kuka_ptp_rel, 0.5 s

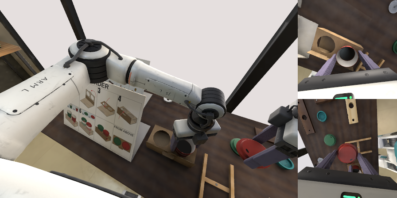R joints 118 63 -111 128 -77 86 2, 350 -251 188, 0 0 -100, -87 49 0, 86. L joints 91 0 -102 95 -89 78 -63, 359 -69 76, 0 1 -100, 39 -92 -1, 89. Torso joints 312. Base. Camera 147 21 541, 66 18 -73, 27 -96 0

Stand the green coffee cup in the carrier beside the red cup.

R: PTP_REL {A1 0.01, A2 0.02, A3 0.00, A4 0.05, A5 -0.01, A6 0.00, A7 0.03}
R: GRIP(72.8)
L: PTP_REL {A1 1.61, A2 0.33, A3 1.59, A4 0.61, A5 1.63, A6 1.46, A7 0.00}
